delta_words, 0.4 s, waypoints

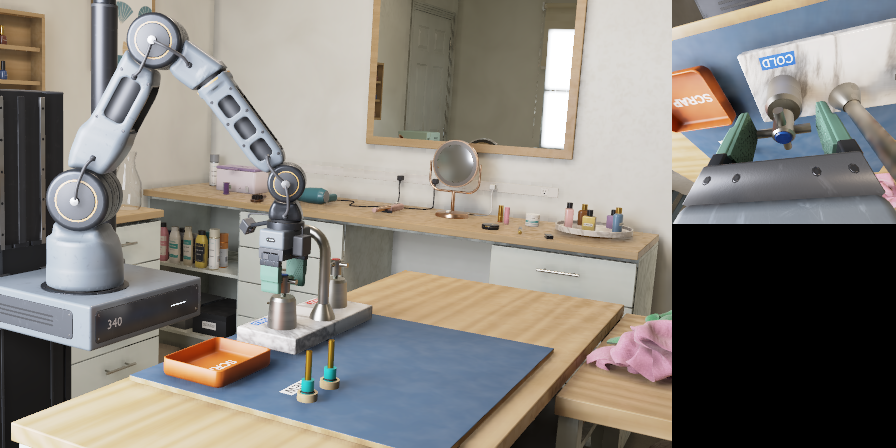R -81 343 1476, 0 100 0, 49 0 87, 72. Base. Camera 470, 1 15 99, 100 -5 0

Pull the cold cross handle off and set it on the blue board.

R up 1 tipaway 0 close 46 B500500500
